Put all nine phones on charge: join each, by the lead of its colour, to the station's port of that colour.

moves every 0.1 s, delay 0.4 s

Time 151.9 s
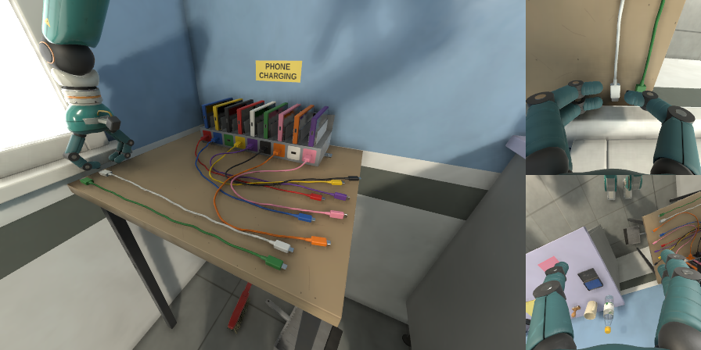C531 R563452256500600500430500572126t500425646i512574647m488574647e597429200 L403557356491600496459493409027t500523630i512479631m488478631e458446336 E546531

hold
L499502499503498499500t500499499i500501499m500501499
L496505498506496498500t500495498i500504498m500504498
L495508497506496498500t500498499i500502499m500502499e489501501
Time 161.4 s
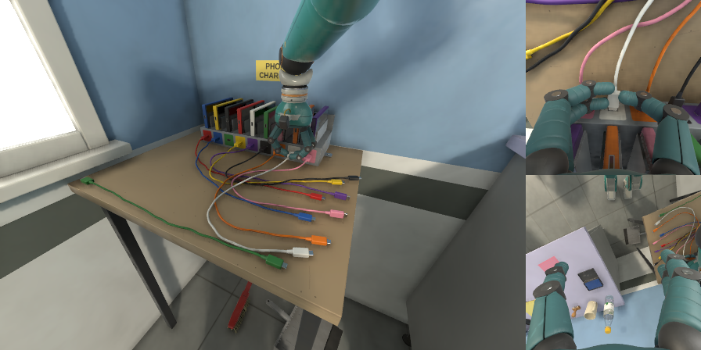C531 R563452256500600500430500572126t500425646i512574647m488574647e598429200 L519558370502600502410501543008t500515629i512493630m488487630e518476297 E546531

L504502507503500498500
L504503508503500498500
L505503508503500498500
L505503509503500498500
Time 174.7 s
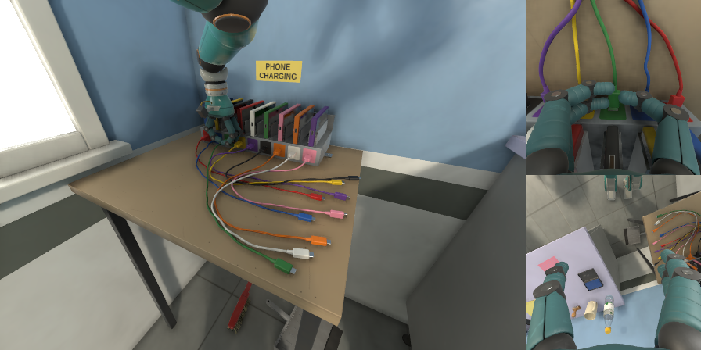C531 R563452256500600500430500572126t500425646i512574647m488574647e597429200 L469558394502600502411501545008t500515629i512493630m488488631e492482324 E546531

L506503510503501498500
hold
hold
hold
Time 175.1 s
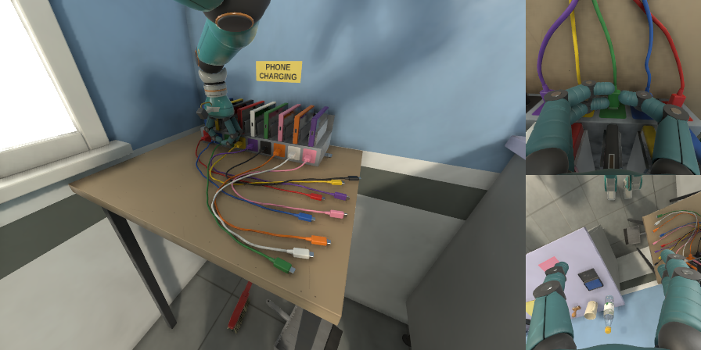C531 R563452256500600500430500572126t500425646i512574647m488574647e598429201 L470558395504600506411501545008t500515629i512493629m488488631e493482324 E546531

L506503510t500482488i500515492m500516491
L507503512t500479486i500517490m500518489
hold
Lt500479485m500518489
Li500518489
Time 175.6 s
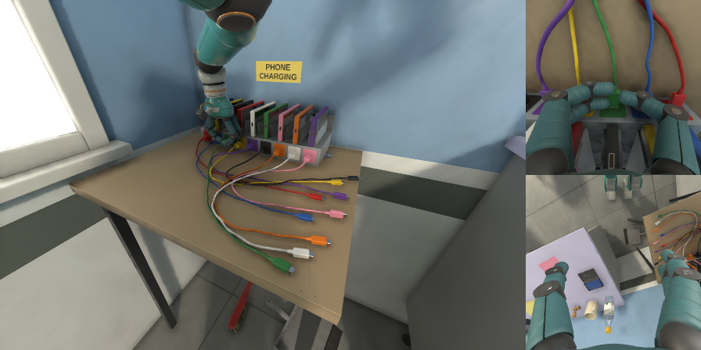C531 R563452256500600500430500572126t500425646i512574647m488574647e598429201 L470558395505600508411501545008t500515629i512493629m488488631e493482324 E546531

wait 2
Le497511500
L505504509501500500500e496522497
Le494527496
Le491528497
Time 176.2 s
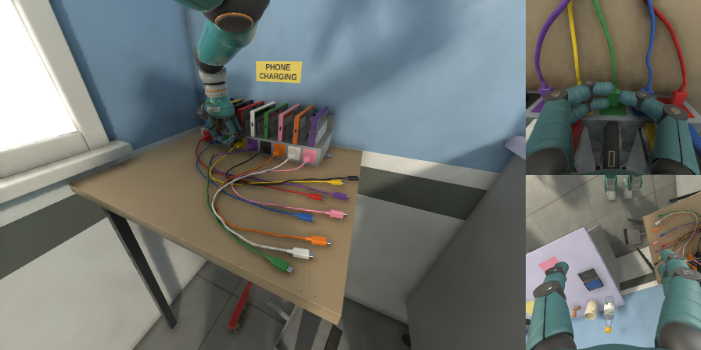C531 R563452256500600500430500572126t500425646i512574647m488574647e598429201 L470558396505600508411501545007t500514629i512493630m488488631e493482324 E546531

L504504509e489528498
Le486527498
Le484525499
Le482523500
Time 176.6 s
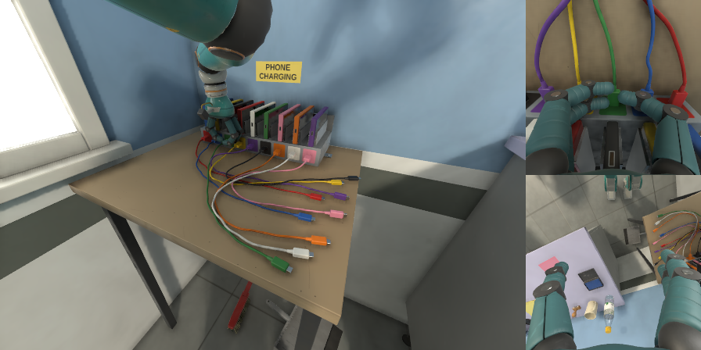C531 R563452256500600500430500572126t500425646i512574647m488574647e598429201 L470558396505600508411501545007t500514629i512493630m488488631e492489322 E546531

Le480521501
Le478519501
Le477517502
L503504509e476515503
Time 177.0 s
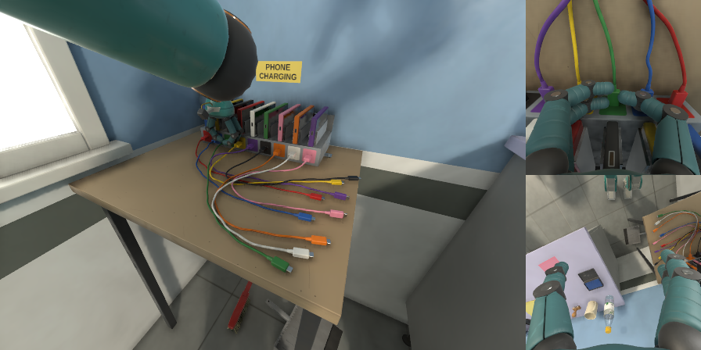C531 R563452256500600500430500572126t500425646i512574647m488574647e598429201 L471558396505600508411501545007t500514629i512493630m488488631e488501320 E546531

Le476513504
Le475511505
Le474509505
L503503509e474506506
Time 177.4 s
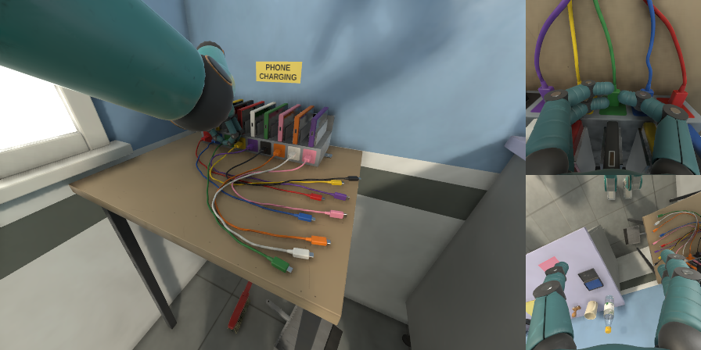C531 R563452256500600500430500572126t500425646i512574647m488574647e598429201 L471558396505600508411501546007t500514629i512493630m488488631e480511319 E546531

Le474503507
L503503509501499499500e474501507
Le474499507
L503503510e475497508
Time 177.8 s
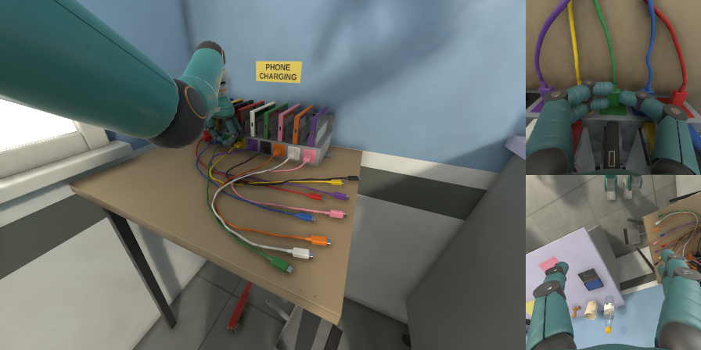C531 R563452256500600500430500572126t500425646i512574647m488574647e598429201 L471558396505600508411501546007t500514629i512493630m488488631e470517319 E546531

Le476494509
L502502509t500479485i500518489e478494508
L500501506t500486490i500510493m500512492e486496504
L499500503500500500500t500498497i500496498m500500497e493500501
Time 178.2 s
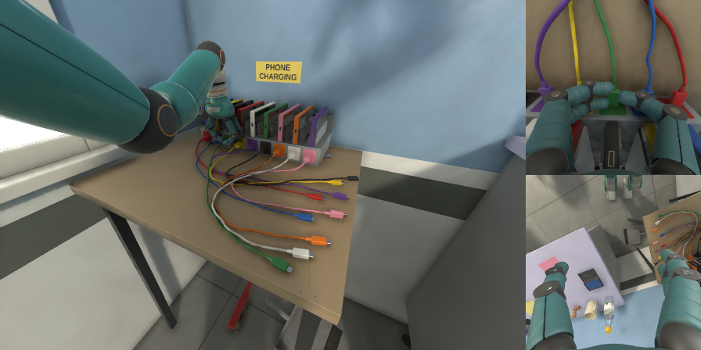C531 R563452256500600500430500572126t500425646i512574647m488574647e598429201 L471558396505600508411501545007t500514629i512493630m488487631e455520321 E546531

L498500501t500507500i500488500m500493499e497500500
L498499500t500509502i500487501m500492500
Lt500510503i500487502m500494500
L500500499t500504501i500494501m500497500
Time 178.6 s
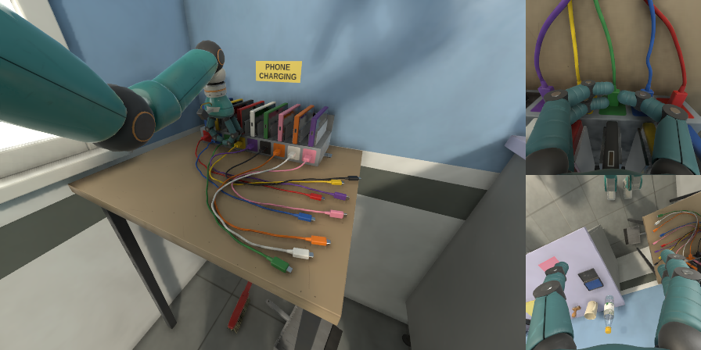C531 R563452256500600500430500572126t500425646i512574647m488574647e597429200 L470558395505600508411501545008t500514629i512492630m488486631e448520322 E546531

L499498498t500503500i500499500
L497496495m500501500
L495492490t500500499
L494487484500501499500t500499500
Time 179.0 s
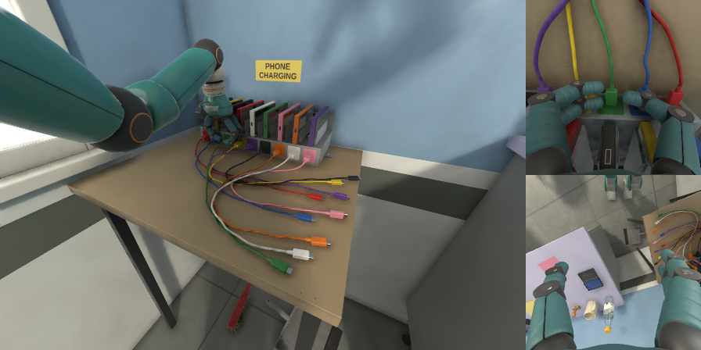C531 R563452256500600500430500572126t500425646i512574647m488574647e597429200 L470557395505600508411501545026t500522630i512478631m488479631e448520321 E546531

L498482478500505498500e486509493
L503477474500510498500e465500498
L512473473500515496500e455488505
L521469471499521494500e463481509
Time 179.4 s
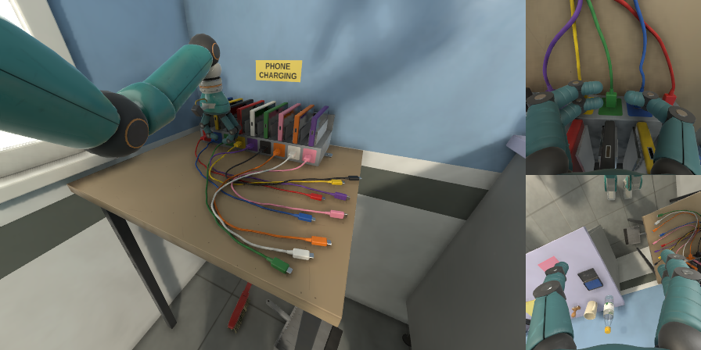C531 R563452256500600500430500572126t500425646i512574647m488574647e597429200 L468554390506600508411501546026t500523629i512479631m488480630e445522319 E546531

L527468472499524494500e477480511
L530468473499524494500e484477513
L531467475499524493500e488474514
L530466475499525493500e490471515
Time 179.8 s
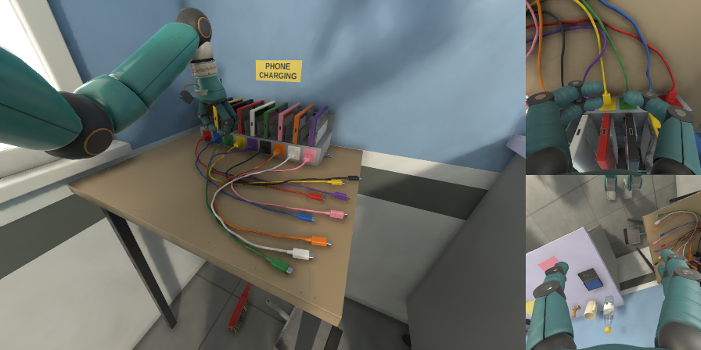C531 R563452256500600500430500572126t500425646i512574647m488574647e597429200 L473542378513599507424505564026t500522630i512479631m488480630e430519320 E546531

L529468475499525493500e493469515
L529468476499524493500e496467514
L527470479499521493500e499468513
L523476482499518494500e501472511
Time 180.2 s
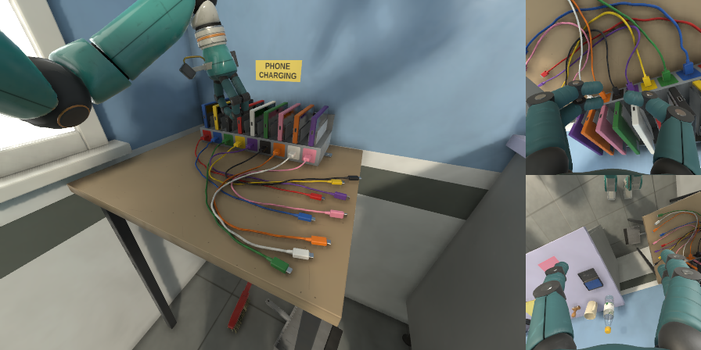C531 R563452256500600500430500572126t500425646i512574647m488574647e597429200 L485530368521598501449511585026t500522630i512479631m488480630e425512324 E546531

L517483487499513496500e502480508
L510487492500508497500e502486505
L505494496500505498500e501493502
hold
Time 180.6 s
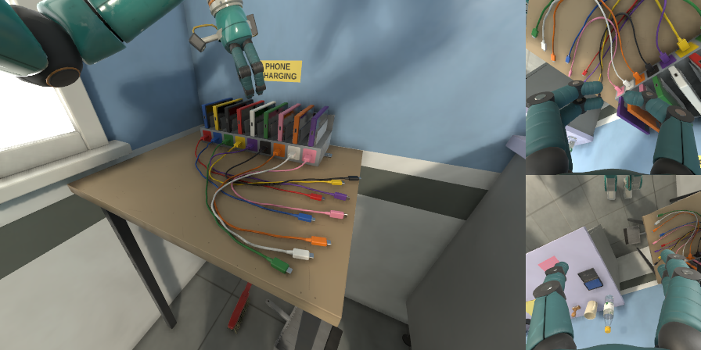C531 R563452256500600500430500572126t500425646i512574647m488574647e597429200 L497517358528595491481515597026t500522630i512479631m488480630e423498330 E546531

L500500500
hold
hold
L501500500
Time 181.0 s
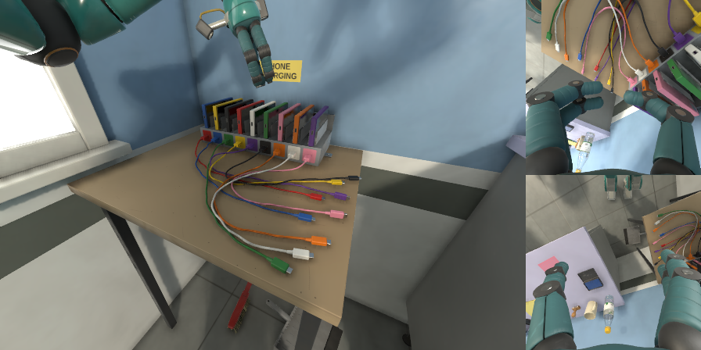C531 R563452256500600500430500572126t500425646i512574647m488574647e597429200 L501513354530594487493515599026t500522630i512479631m488480630e424491332 E546531

L503500499 B500500502
L505500498500501500500 B501500505
L507500498 B501501507
L509500498500502500500 B501501508
L510501497500502500500 B502501510
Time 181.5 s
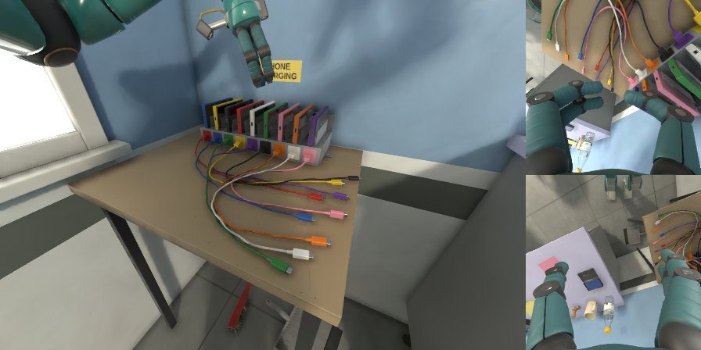C531 R563452256500600500430500572126t500425646i512574647m488574647e597429200 L501513354531594487493515599026t500522630i512479631m488480630e424491332 E546531

L511500496500502500500 B502501512
L514500495500503500500 B502502514
L515500494500504500500 B503502516
L516500494500504500500 B503502517
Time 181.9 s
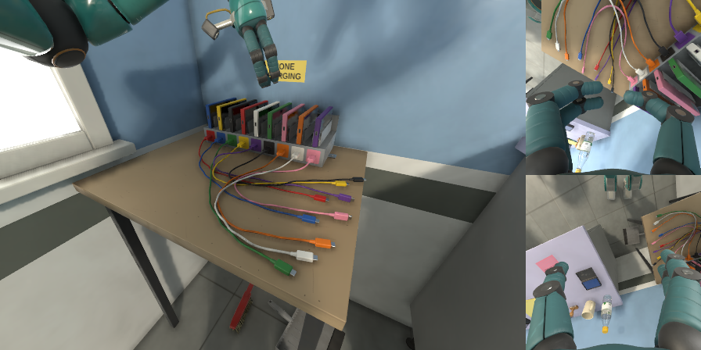C531 R563452256500600500430500572126t500425646i512574647m488574647e597429200 L504513353530594487495516599026t500522630i512479631m488480630e426492333 E546531

L518500493500504500500 B503502518
L519500491500504500500 B503502520
L520500490500504500500 B503502521
L520500491500504500500 B503503521
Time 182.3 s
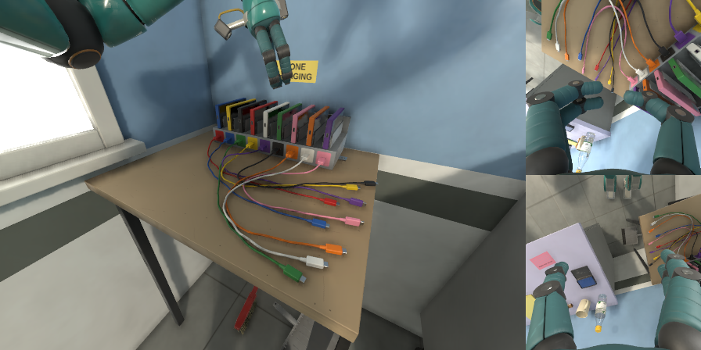C531 R563452256500600500430500572126t500425646i512574647m488574647e597429200 L510513351530594485500515599026t500522630i512479631m488480630e432492334 E546531

L520500490500504500500 B503503522
L520500490500504500500 B504502523
L521500489500505500500 B504502523
L522500488500505500500 B504503523
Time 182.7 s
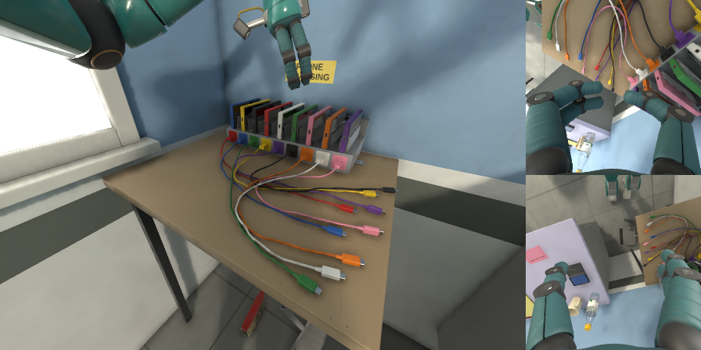C531 R563452256500600500430500572126t500425646i512574647m488574647e597429200 L518513348528594484506515599026t500522630i512479631m488480630e440492335 E546531

L521500488500504500500 B503503524
L520500488500505500500 B503503524
L519500487500505499500 B503502523
L519500487500504499500 B504502522
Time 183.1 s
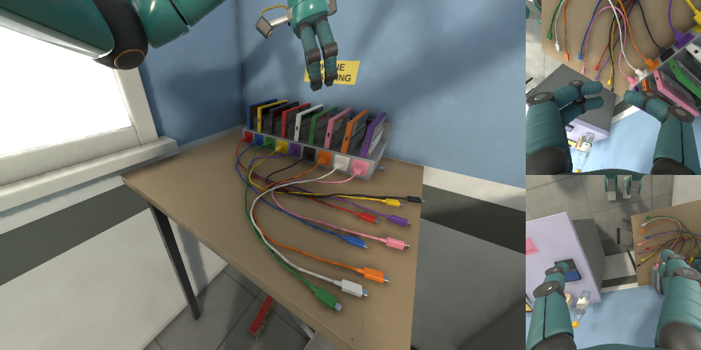C531 R563452256500600500430500572126t500425646i512574647m488574647e597429200 L528513343527594482512516598026t500522630i512479631m488480630e449492335 E546531

L519500487500504500500 B504502521
L518500488500504500500 B503503521
L515500489500504500500 B503503520
L514500488500504500500 B503502518
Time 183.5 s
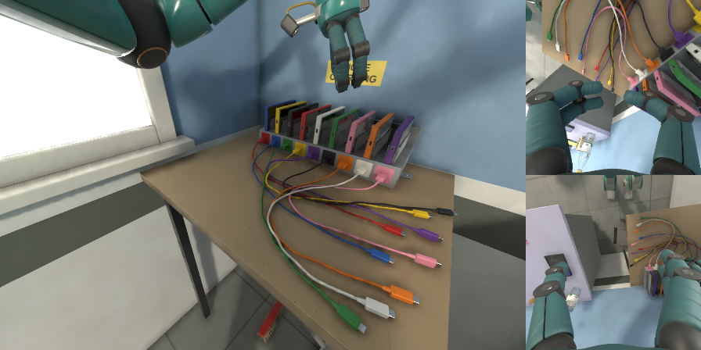C531 R563452256500600500430500572126t500425646i512574647m488574647e598429201 L538513337526594479520516597026t500522630i512479631m488480630e458492334 E546531

L514499489500503500500 B503501516
L513500489500503500500 B502501515
L511500491500503500500 B502502514
L509500492500502500500 B502502513
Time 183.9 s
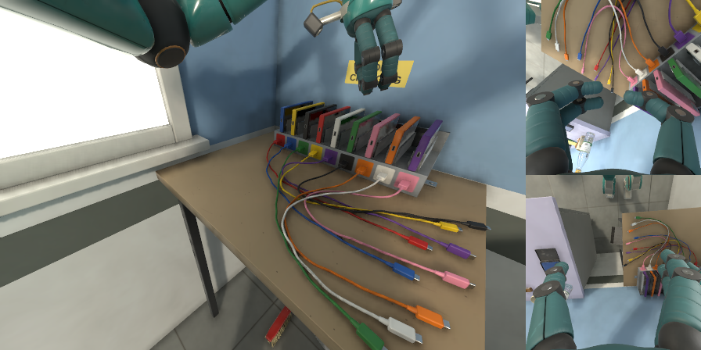C531 R563452256500600500430500572126t500425646i512574647m488574647e597429200 L544513332525594478526516595026t500522630i512479631m488480630e465492333 E546531

L507500494500502500500 B502501511
L507501495 B501501508
L506500495500501500500 B501501506
L503499496500501500500 B501500505
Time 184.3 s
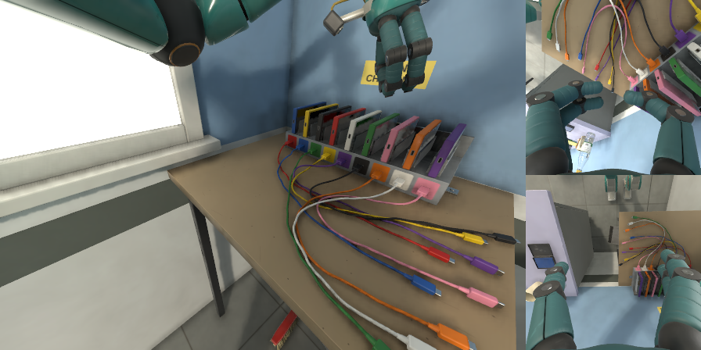C531 R563452256500600500430500572126t500425646i512574647m488574647e597429200 L550513327523594477530516594026t500522630i512479631m488480630e470491332 E546531

hold
hold
hold
hold
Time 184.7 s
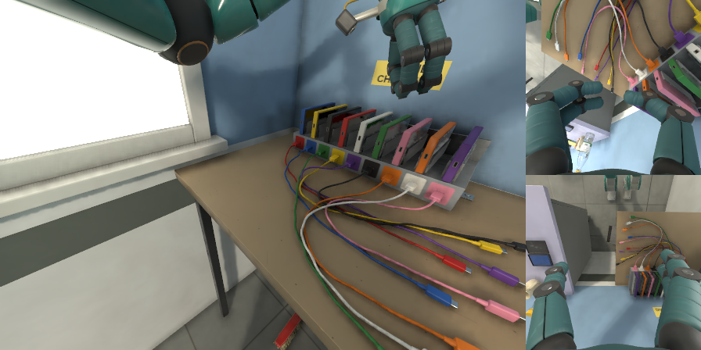C531 R563452256500600500430500572126t500425646i512574647m488574647e597429200 L553513325523594476532516593026t500522630i512479631m488480630e473491331 E546531

hold
E498500
E484501
E460503
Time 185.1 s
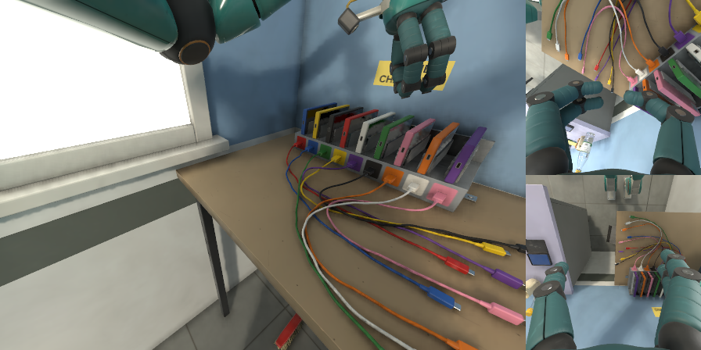C531 R563452256500600500430500572126t500425646i512574647m488574647e597429200 L553513325523594476533516593026t500522630i512479631m488480630e474491331 E546531

E438504
E434505
E452503
hold
hold
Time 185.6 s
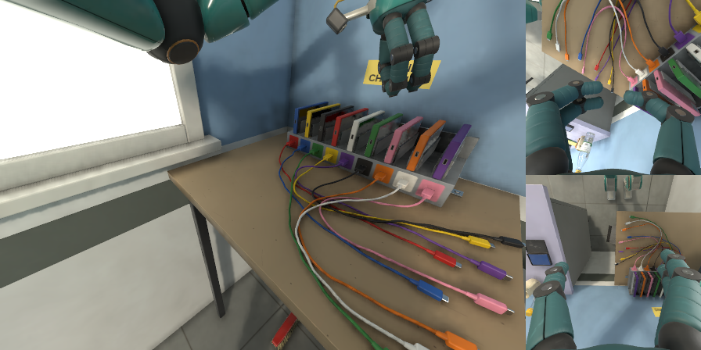C532 R560452262500600500424500564126t500425646i512574647m488574647e600429209 L544512329525594478524516596026t500522630i512479631m488480630e464491328 E540531

hold
hold
hold
hold
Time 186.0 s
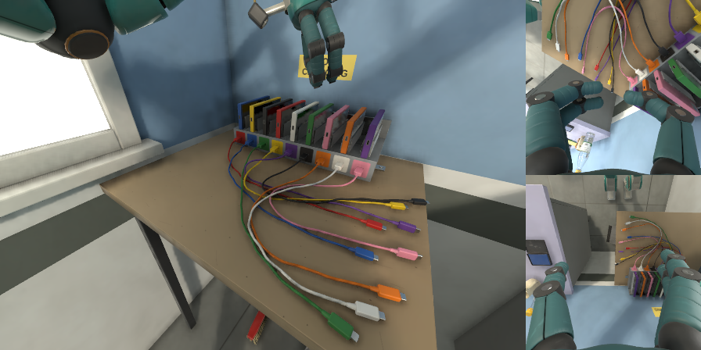C532 R553452273500600500412500548126t500425646i512574647m488574647e602429229 L523512335528594484505516599026t500522630i512479631m488480630e446490318 E529532

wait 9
R500508502500503500500t500503500i500497500m500497500e502498496 L505502503501498499500
R499518504501507500500t500512500i500489500m500489500e504496491 L507503505502497498500t500498499i500502499m500502499e498497501
R498532506502512500500i500488500m500488500e506497489 L501501501501500499500t500500499i500501500m500501500e492491503
R496544509503518501500t500510499i500489499m500489499e508504492 L492497497499502501500t500497498i500503499m500503499e490488503
R494553510503522501500t500507499i500490499m500490499e508514500 L493498496498502502500t500494497i500505498m500505498e494492502
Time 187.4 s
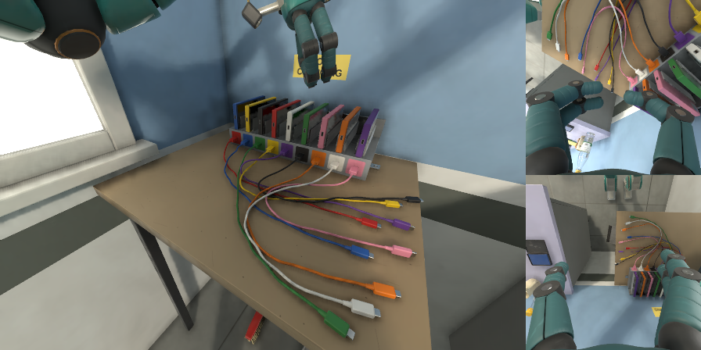C532 R552452273500600500412500548126t500425646i512574647m488574647e602429230 L522512336529594484503515599026t500522630i512479631m488480630e445490318 E529532

R493557511503524501500t500506500i500489500m500489500e506519506 Lt500500501i500500501m500499501
R491558510503524501500t500506500i500488500m500488500 L500501500i500499501m500498501
R488555509503525501500t500506500i500487498m500487498
R486553508502525501500t500508500i500488494m500488494
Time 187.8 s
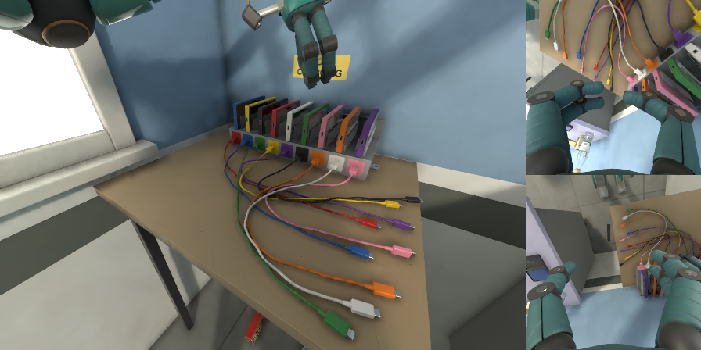C532 R551468277500600503425498566104t500438646i512559647m488559647e604429227 L522512336529594485503515599022t500520628i512481630m488482630e442488319 E529532

R484551507502525501500t500508500i500487487m500487487
R482549506501525501500t500509499i500488486m500488486
R481546505501525502500t500509495i500489490m500489490
R478544504500526502500t500509492i500490496m500490496
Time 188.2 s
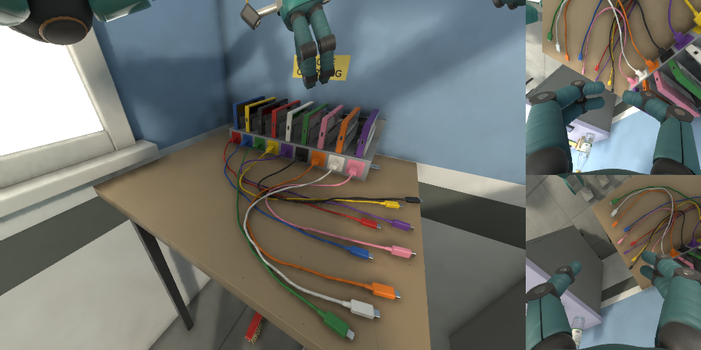C532 R546494281501600507455494589082t500446645i512545645m488545645e605437231 L522513336528595484504516599022t500520629i512481630m488481630e442487319 E529532

R476540503500525501500t500510488i500490499m500490499
R473538502499525501500t500512488i500488499m500488499
R471536501499525502500t500510492i500495500m500495500
R470532499499525502500t500507496i500495500m500495500
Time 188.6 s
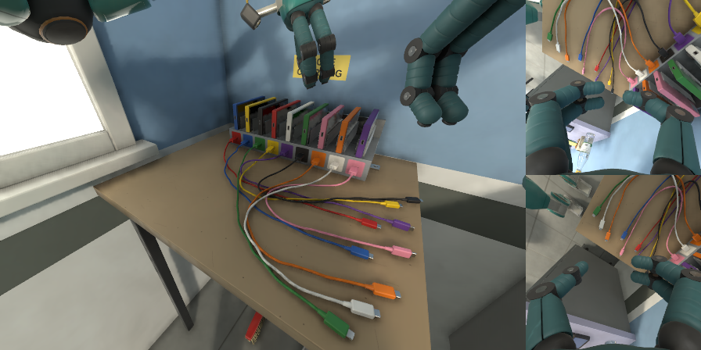C532 R538515284502600507492493599055t500457643i512529631m488529631e601447240 L522513336528595484504516599023t500521629i512481631m488481630e442487319 E529532

R468528498498525502500t500505499i500496500m500496500
R470523498498521502500t500505500
R474518497498517502500t500508500
R481511497498513502500
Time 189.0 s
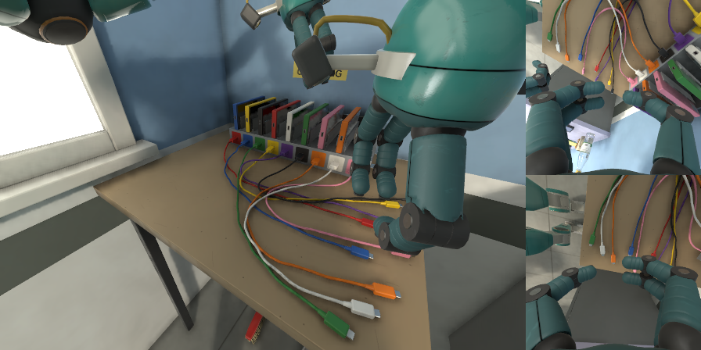C532 R526532284502600505530495595031t500471630i512519631m488519631e592457250 L522513336528595484504516599023t500521629i512481631m488481630e442487319 E529532

R488507498499508501500t500506500
R494503499500504500500t500505500
R499501500500501500500t500500499i500499500m500499500
Rt500504497i500496498m500496498
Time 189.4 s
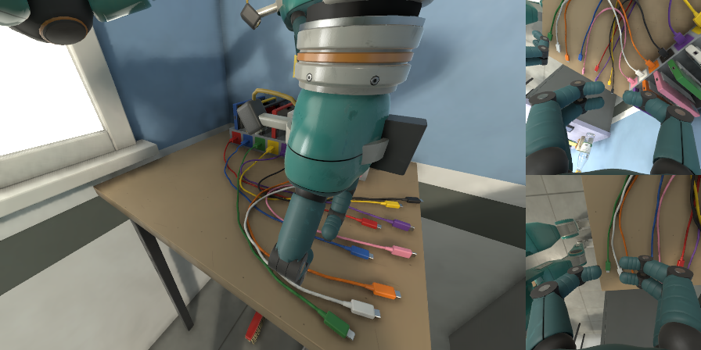C532 R514541283501600501557499582020t500478630i512515630m488515630e582465257 L522513336528595484504516599023t500521629i512481631m488481630e442487319 E529532

Rt500502499i500499499m500499499
R501499500t500505499i500497499m500497499 L501501499
R506497498t500500502i500502501m500502501 L504506495501501500500
R514494496500499500500 L508513488501503500500
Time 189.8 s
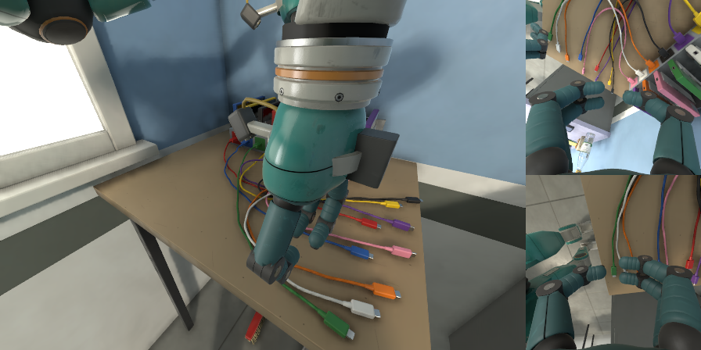C532 R512543283500600500562500579015t500482628i512514630m488514630e579467258 L522513336528594484504516599023t500521629i512481631m488481630e442487319 E529532

R527490492500498500500e525488487 L515523477502505499500
R538485488500498500500e534484480 L521533468503507499500
R547481485500497500500e541484471 L524541462503509499500
R552479484500497500500e543483464 L526543460503510499500
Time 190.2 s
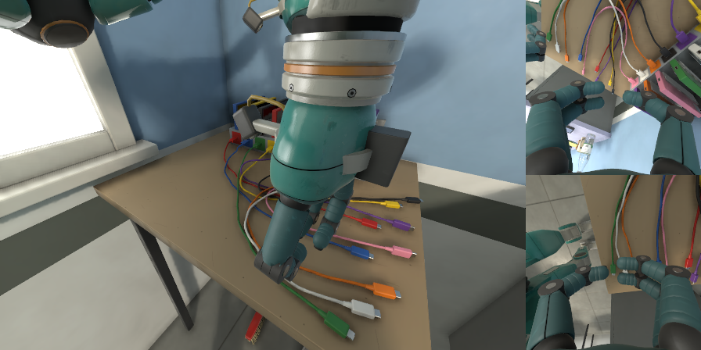C532 R513542282500600500561500579011t500485629i512513630m488513630e580467257 L523515334528595484505515599023t500521629i512481631m488481630e442487319 E529532

R553479484499497500500e541483460 L527544459504510499500
R551480484499496500500e536485458 L526544460504509500500
R544483486e529487461 L524539465503507500500
R535486489500498500500 L521534471502506499500
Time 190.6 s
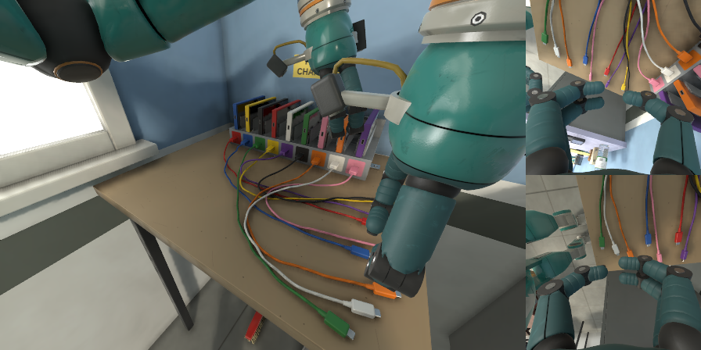C532 R531535277500600501558500581013t500484630i512515630m488515630e595461249 L532530320528595485517511598023t500521629i512481631m488481630e446496316 E529532

R524491493 L515529479501504499500
R515494496499499499500 L511521487
R507497498 L508515493500501500500
R502499500500500500500 L505510496
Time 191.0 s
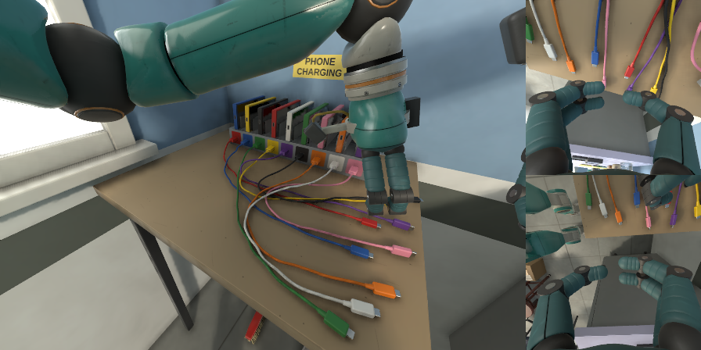C532 R552526270499600500555500584013t500484630i512515630m488515630e611454231 L543548303526595486529506595023t500521629i512481631m488481630e454506310 E529532

L502504498
hold
hold
L500502500
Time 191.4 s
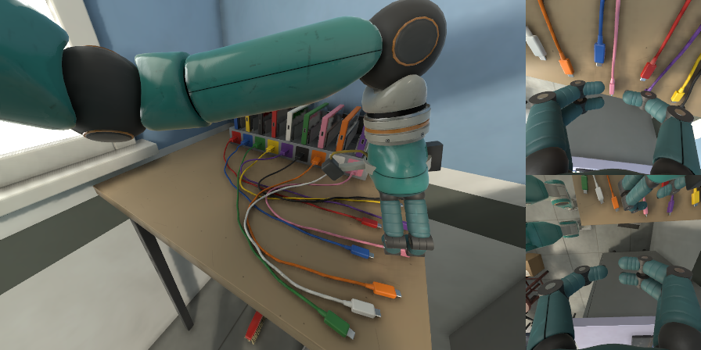C532 R558524269500600500553500585013t500484630i512515630m488515630e615452223 L548557297526595486532505594023t500521629i512481631m488481630e459511306 E529532

L501505499
L501509499
L501511499
L501509499
L502506499
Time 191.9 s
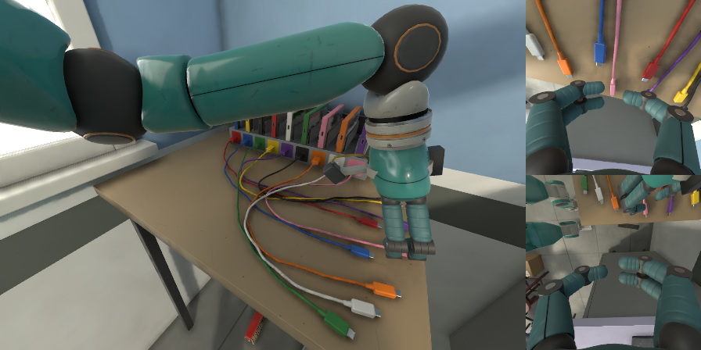C532 R558524269500600500553500585013t500484630i512515630m488515630e615452223 L549558297526595486532505595023t500521629i512481631m488481630e459511306 E529532

L502504499
L501503500
hold
hold
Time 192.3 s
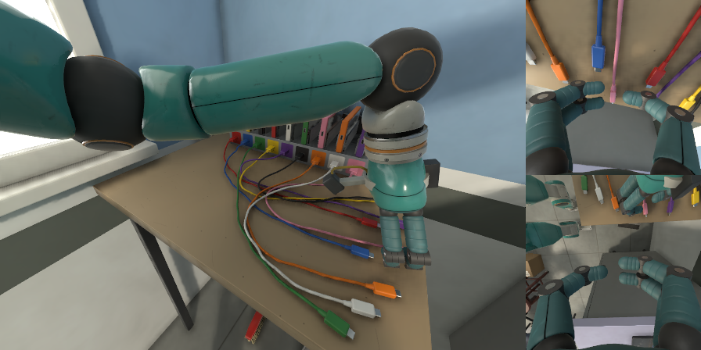C532 R558524269500600500553500585013t500484630i512515630m488515630e615452223 L549562297526595486532505595023t500521629i512481631m488481630e460513305 E529532

hold
hold
L500501500
L500502500
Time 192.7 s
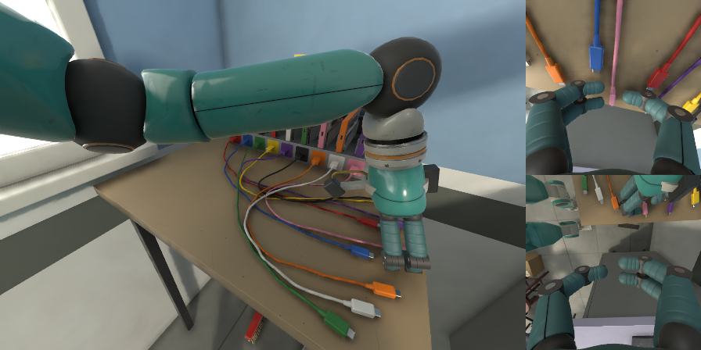C532 R558524269500600500553500585013t500484630i512515630m488515630e615452223 L550563297526595486532505595023t500521629i512481631m488481630e460513304 E529532

L500503500
L500503500
L499503500
L500500500i500499501
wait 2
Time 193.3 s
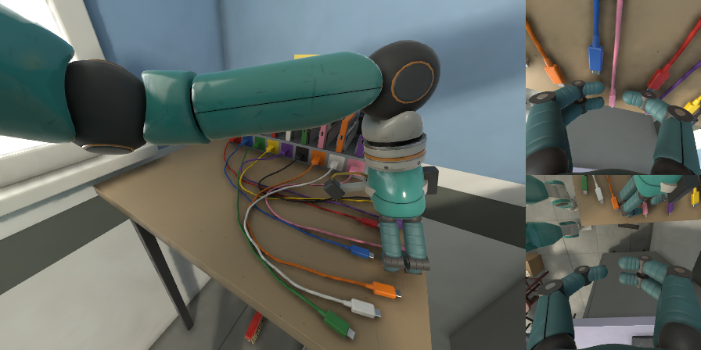C532 R558524269500600500553500585013t500484630i512515630m488515630e615452223 L550564297526595486532505595023t500521629i512481630m488481630e460514304 E529532

hold
Li500498501
hold
Li500498502
L500501500
L500502500t500496500i500502501m500503500
Lt500495500i500505500m500505500
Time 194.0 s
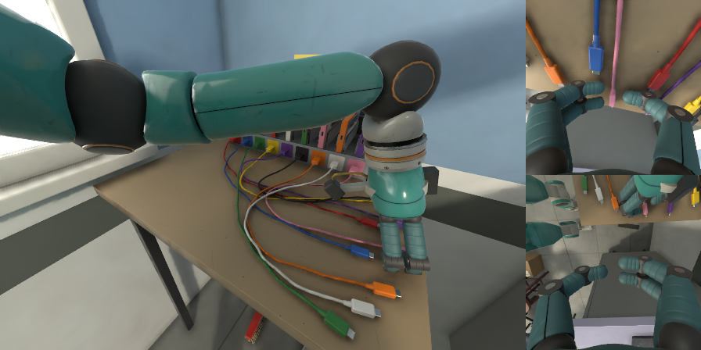C532 R558524269500600500553500585013t500484630i512515630m488515630e615452223 L550563297526595486532505595023t500521630i512481630m488481630e460514304 E529532

Lt500495500
Lt500496500i500504500m500505500
Lt500497500i500504501m500505500
Lt500497500i500504501m500505500
Lt500497500i500504501m500505500
Lt500496500i500504501m500505500
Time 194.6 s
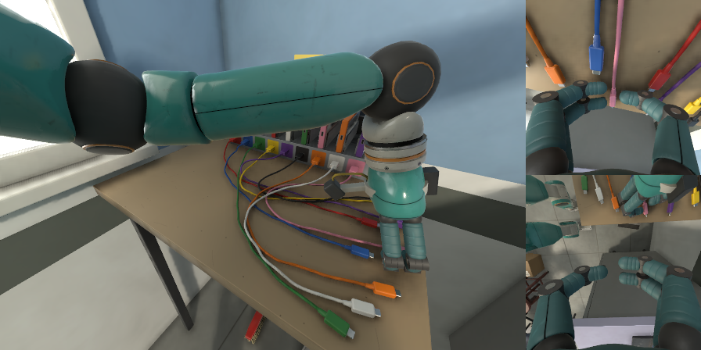C532 R558524269500600500553500585013t500484630i512515630m488515630e615452223 L550564297526595486532505595014t500516629i512485630m488485630e460514304 E529532

Lt500496500i500504501m500505500
Lt500501500i500504501m500499500
Lt500495496i500503499m500505497
Lt500489492i500508496m500510494
